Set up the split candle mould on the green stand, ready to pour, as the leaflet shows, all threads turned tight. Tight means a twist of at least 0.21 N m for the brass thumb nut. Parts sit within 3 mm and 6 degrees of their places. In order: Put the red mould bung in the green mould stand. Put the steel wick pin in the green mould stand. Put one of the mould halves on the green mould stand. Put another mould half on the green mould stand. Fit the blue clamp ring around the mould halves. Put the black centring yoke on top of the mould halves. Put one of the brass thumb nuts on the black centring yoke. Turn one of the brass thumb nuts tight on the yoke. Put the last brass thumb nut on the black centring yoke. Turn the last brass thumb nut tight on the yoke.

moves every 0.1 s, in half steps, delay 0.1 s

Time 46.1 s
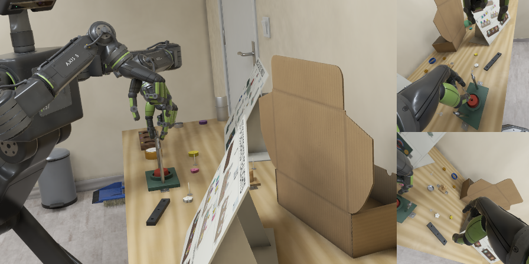C515 R464573569501598482600500506041t515509625i515585625m506544574r490540566l479539559e389557528 L460600615482595476420500560012t515472625i516435625m506456569r490460562l478459556e468556717

Lm500500502r500500502
Lm500500502r500500502
L496486502m500500502l501500501
L496472502m500500502
L499466502m500500502l501501501
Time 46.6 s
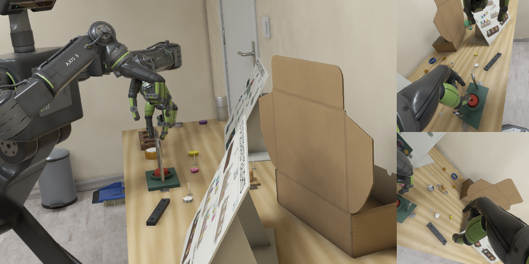C515 R464573569501598482600500506041t515509625i515585625m506544574r490540566l479539559e389557528 L460599615482595476420500560013t515473624i516433625m507456571r490460566l478459558e468556717

L499468502m500500502
L499478502
Ll500501501
hold
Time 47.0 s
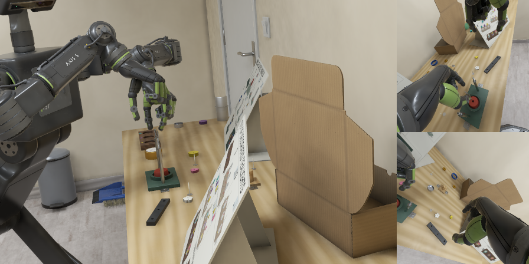C515 R464573569501598482600500506041t515509625i515585625m506544574r490540566l479539559e389557528 L460593615482595476420500560013t515473624i516433625m507457574r490460566l479460559e468553716

hold
L520496510t500510500i500490500
L545492521t500519500i500481500
L569490531
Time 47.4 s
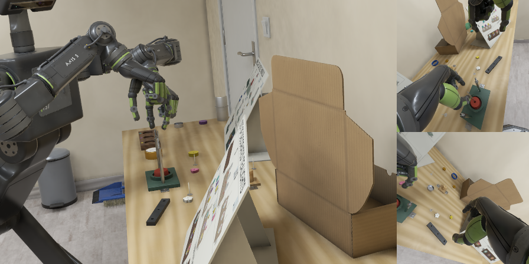C515 R464573569501598482600500506041t515509625i515585625m506544574r490540566l479539559e389557528 L464592616482595476420500560021t515478624i515428626m507456574r490460566l478461560e468553718

L586488538498502499500
L599486542
Re500500500 L601486543e489494530
L601486543500502500500
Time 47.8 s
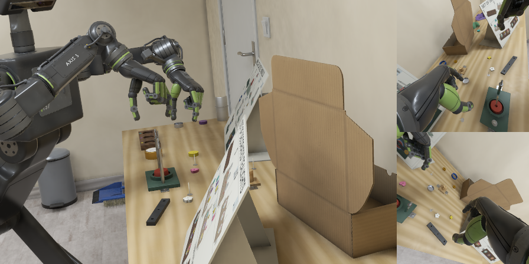C515 R464573569501598482600500506041t515509625i515585625m506544574r490540566l479539559e389557528 L483590624482595475421501561041t515491624i515415625m507456574r490460566l478461560e465553727

L598486541
L587490537
L573490532
L555490525
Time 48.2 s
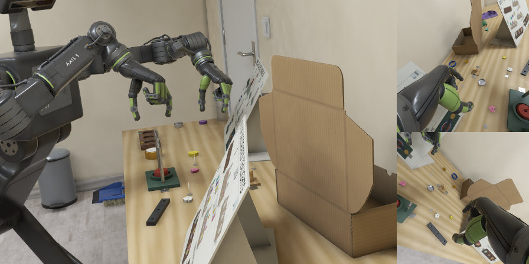C515 R464574569501598482600500506041t515509625i515585625m506544574r490540566l479539559e389557528 L504588633481595476421500562041t515492624i515415625m507456574r490460566l478461560e464553730

L536492516
L517494507
hold
hold
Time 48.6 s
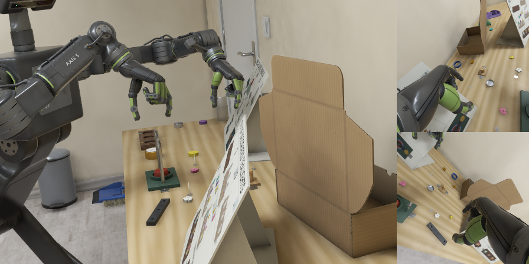C515 R464573569501598482600500506041t515509625i515585625m506544574r490540566l479539559e389557528 L511587636481595476421500562041t515492624i515415625m507456574r490460566l478461560e464553729

hold
hold
hold
L497498500500502500500
hold
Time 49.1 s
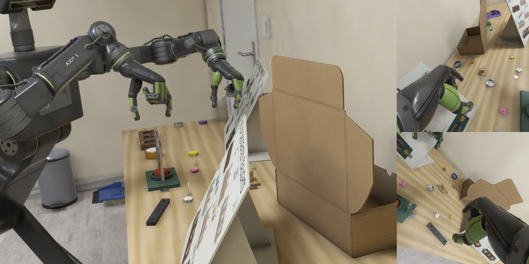C515 R464573569501598482600500506041t515509625i515585625m506544574r490540566l479539559e389557528 L511587636482595476421501562041t515492624i515415625m507456574r490460566l478461560e464553729

hold
hold
B498503499
B494507498
B490513497
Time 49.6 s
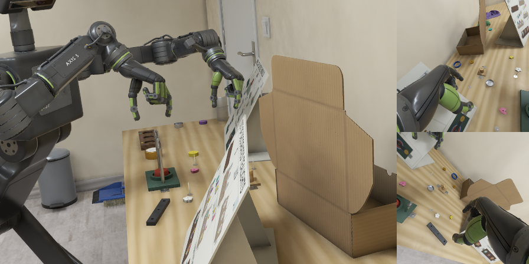C515 R464574569501598483600500506041t515509625i515585625m506544574r490540566l479539559e389557528 L511587636481595476422500562041t515492624i515415625m507456574r490460566l478461560e464553729

B487518495
B483523494
B479528493
L499498502 B476533491
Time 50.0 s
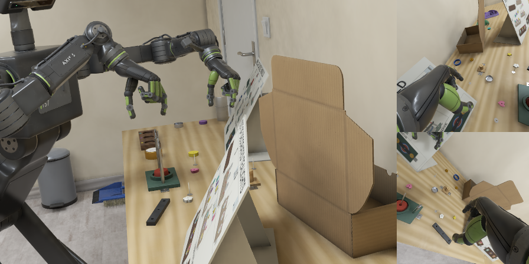C515 R460573577501598483600500505041t515509625i515585625m506544574r490540566l479539559e384557537 L508587643481595476423500563041t515492624i515415625m507456574r490460566l478461560e462553737

B473537490
B470541489
B467544488
B465547487
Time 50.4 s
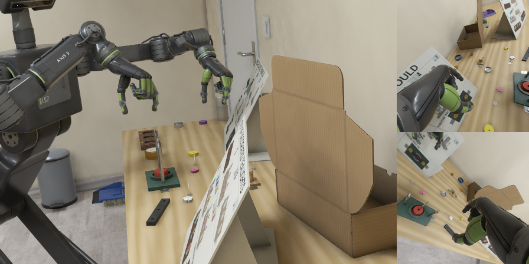C515 R453574593501598483600500502041t515509625i515585625m506544574r490540566l479539559e376557556 L503587657480595477425500566041t515492624i515415625m507456574r490460566l478461560e460553753

B463550487
B461553486
B460555485
B458557485
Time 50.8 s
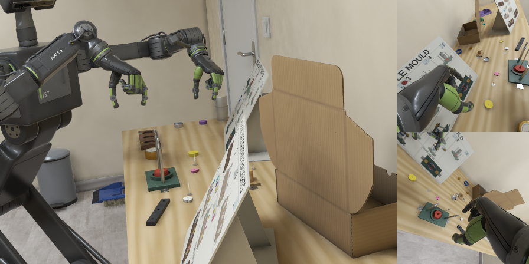C515 R443573616500598482600500498041t515509625i515585625m506544574r490540566l479539559e365557582 L496587678479595478427500569041t515492624i515415625m507456574r490460566l478461560e457553776

B458557485
B458558484
B458557484
B458557485
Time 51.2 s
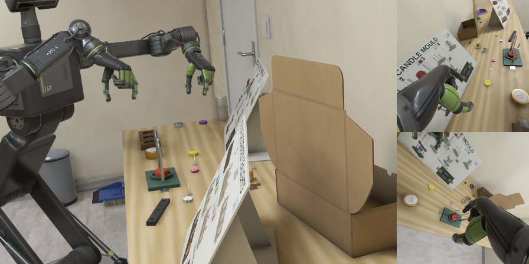C515 R434573643499598482600500493041t515509625i515585625m506544574r490540566l479539559e354557612 L489587703478595479431501572041t515492624i515415625m507456574r490460566l478461560e455553801

B459556485
B460555485
B462552486
B463550487
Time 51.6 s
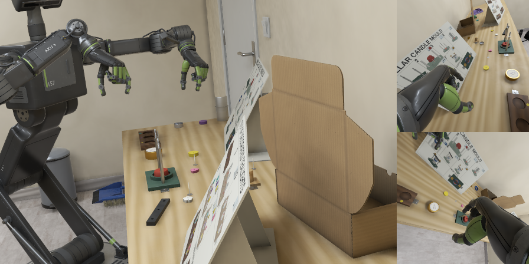C515 R426573670498598482599500488041t515509625i515585625m506544574r490540566l479539559e345557642 L484587727477595480434501575041t515492624i515415625m507456574r490460566l478461560e455553826

B465547488
B468544488
B470540489
B473536490
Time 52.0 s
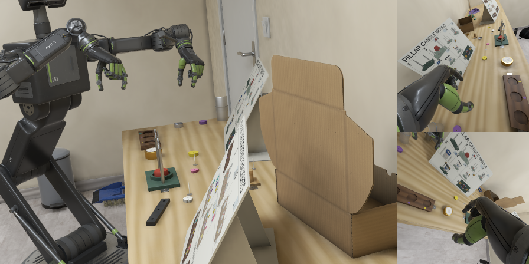C515 R420573693498598482599500485041t515509625i515585625m506544574r490540566l479539559e338557669 L480587747477595480437501578041t515492624i515415625m507456574r490460566l478461560e455553848

B477531492
B480527493
B483522494
B487517495
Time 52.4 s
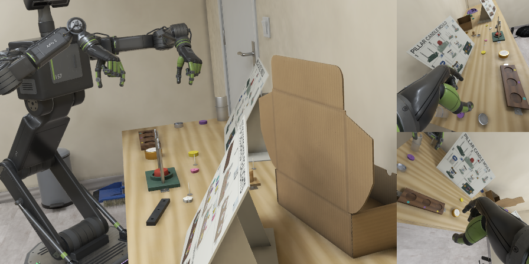C515 R416573709497598482598500482041t515509625i515585625m506544574r490540566l479539559e334557687 L478587761476595481439501580041t515492624i515415625m507456574r490460566l478461560e455553863

B491512497
B495507498
B499504499
B504508500
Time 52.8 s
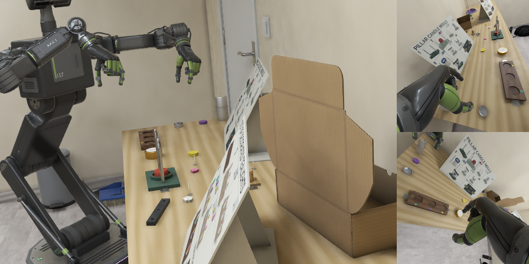C515 R415573715497598482598500481041t515509625i515585625m506544574r490540566l479539559e332557694 L478587767476595481440501580041t515492624i515415625m507456574r490460566l478461560e456553869

B508518500
B512529500
B516539500
B520547500
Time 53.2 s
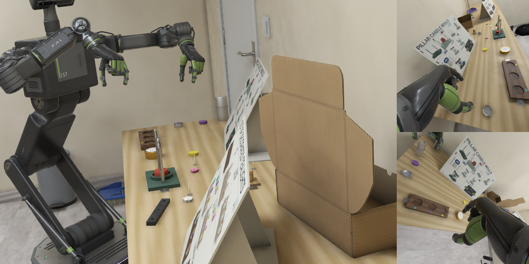C515 R421574717497599483598499481041t515509625i515585625m506544574r490540566l479539559e339557698 L483587769476595482440500580041t515492624i515415625m507456574r490460566l478461560e463553873

B522553500
B524557500
B525559500
B525559500
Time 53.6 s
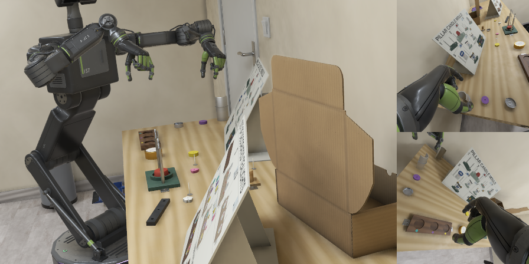C515 R443573731497598483598500481041t515509625i515585625m506544574r490540566l479539559e360557711 L506587783476595481440500580041t515492624i515415625m507456574r490460566l478461560e484553886

B524556500
B522552500
B520547500
B516539500
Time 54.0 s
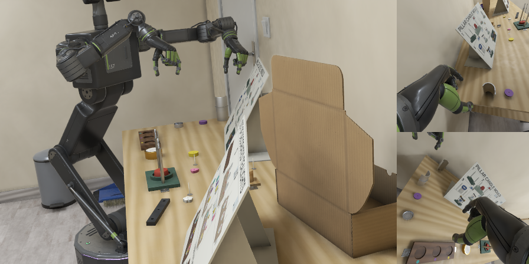C515 R467573746497598482598500481041t515509625i515585625m506544574r490540566l479539559e383557724 L529587798476595481440500580041t515492624i515415625m507456574r490460566l478461560e507553900

B512530500
B508520500
B504509500
hold
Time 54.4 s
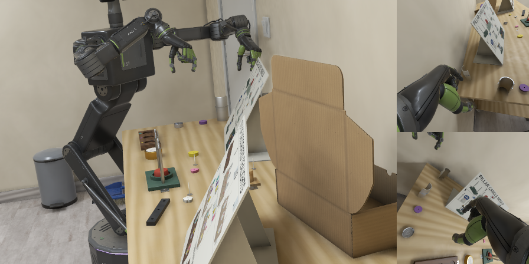C515 R480573754497598482598500481041t515509625i515585625m506544574r490540566l479539559e396557732 L542587806476595481440501580041t515492624i515415625m507456574r490460566l478461560e520553907

hold
R518510516503500500500 B500500500
R545524540506498500500
R567538557508498499500
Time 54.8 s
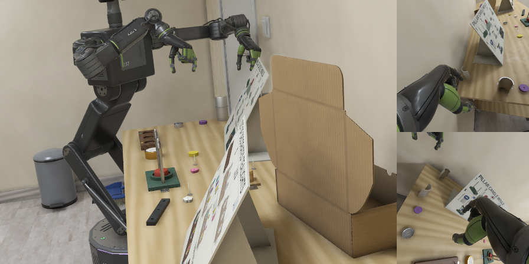C515 R480574754497599484598500481041t515509625i515585625m506544574r490540566l479539559e398558733 L541587805476595482440501580041t515492624i515415625m507456574r490460566l478461560e520553908

R579548567510498498500
R581552569511498496500
R582552570512498495500
R575548566511498496500
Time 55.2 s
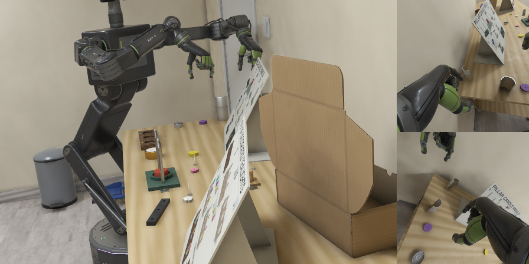C515 R498585768498600491598501482041t515509625i515585625m506544574r490540566l479539559e413563740 L543587806476595481440500580041t515492624i515415625m507456574r490460566l478461560e521553908

R566542558508498497500e555518540
R551530542507498495500
R533520529505498497500
R515510513
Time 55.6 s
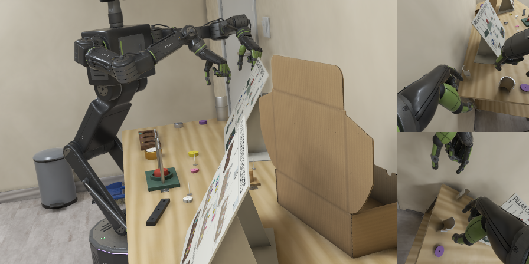C515 R513594781499600498599500484041t515509625i515585625m506544574r490540566l479539559e426568748 L543587806476595481440501580041t515492624i515415625m507456574r490460566l478461560e521553908

hold
hold
R496496499501500498500
hold
